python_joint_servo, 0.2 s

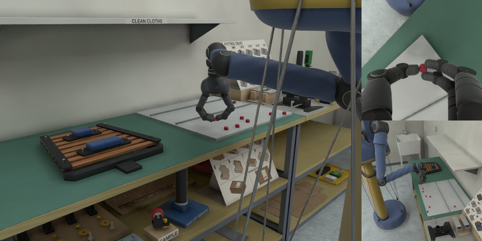R joints -21 8 18 121 47 -108 -77, 361 -496 824, 1 -1 -100, 95 30 0, 6, tips 0 -16 158, 15 15 160, -15 10 160. Torso joints 925. Base. Camera 83 763 1199, 30 -91 -28, -95 -32 0
arm.servo_j([-0.374, 0.147, 0.306, 2.120, 0.819, -1.885, -1.336])
arm.gripper.move(0.006)
arm.move_thumb(0.000, -0.016, 0.158)
arm.move_index(0.015, 0.015, 0.160)
arm.move_middle(-0.015, 0.010, 0.160)
torso.move(0.925)
base.move(0.000, 0.000, 0.000)

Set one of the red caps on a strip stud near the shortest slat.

arm.servo_j([-0.332, 0.197, 0.231, 2.118, 0.783, -1.927, -1.233])
arm.gripper.move(0.000)
arm.move_thumb(0.000, -0.014, 0.157)
arm.move_index(0.015, 0.012, 0.159)
arm.move_middle(-0.015, 0.008, 0.159)
